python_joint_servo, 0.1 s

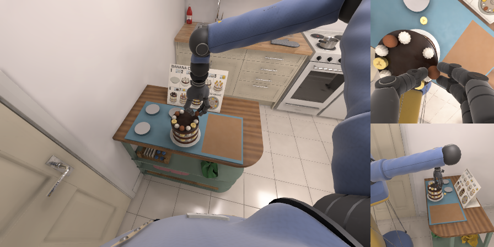R joints 107 35 -115 118 -71 6 -108, 661 -149 1059, -1 -1 -100, 15 -99 1, 16, tips 0 -20 176, 15 19 178, -15 20 178. Torso joints 827. Base. Head -8 51. Camera 134 -15 1636, 62 -8 -78, -14 -99 0
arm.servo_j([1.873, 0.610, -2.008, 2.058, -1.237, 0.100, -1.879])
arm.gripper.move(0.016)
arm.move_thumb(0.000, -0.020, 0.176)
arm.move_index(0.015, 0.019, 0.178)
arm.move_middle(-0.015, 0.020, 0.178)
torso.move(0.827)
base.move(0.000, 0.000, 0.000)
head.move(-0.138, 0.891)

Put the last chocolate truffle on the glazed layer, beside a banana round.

arm.servo_j([1.869, 0.608, -2.010, 2.055, -1.227, 0.088, -1.878])
arm.gripper.move(0.002)
arm.move_thumb(0.000, -0.012, 0.174)
arm.move_index(0.015, 0.013, 0.176)
arm.move_middle(-0.015, 0.013, 0.176)
base.move(0.000, 0.000, 0.001)
